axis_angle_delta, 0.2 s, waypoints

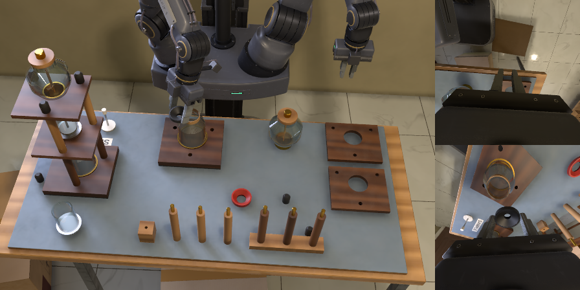R 402 -94 201, 17 -20 -96, 78 63 0, 55. L 170 400 157, 0 0 -100, 0 100 0, 18. Base. Camera 1317 86 1280, -60 -5 -80, -7 100 0

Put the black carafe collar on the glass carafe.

right position: -2.8 1.9 -0.7; rotation: -0.05 0.07 1.00 1.1; gripper: 4.5
left position: 0.0 0.0 0.0
base: 0.0 0.0 0.0
